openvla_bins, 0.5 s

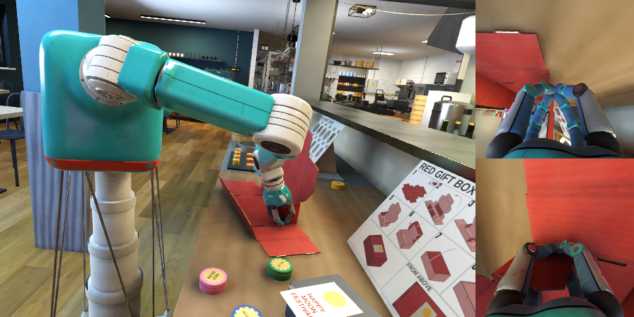R 140 194 901, 26 90 35, -85 4 53, 1, tips 0 -7 122, 7 0 121, 0 7 122, -7 0 122. L 111 66 1216, 3 93 -37, 46 31 83, 6, tips 0 10 122, 9 0 121, 0 -10 121, -8 0 122. Base. Camera 1180, 10 -96 -26

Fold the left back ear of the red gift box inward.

128 128 128 128 128 128 0 128 128 128 128 128 128 128 128 128 128 128 128 99 138 95 143 128 88 16 128 128 129 128 128 128 128 128 128 127 128 129 128 128 128
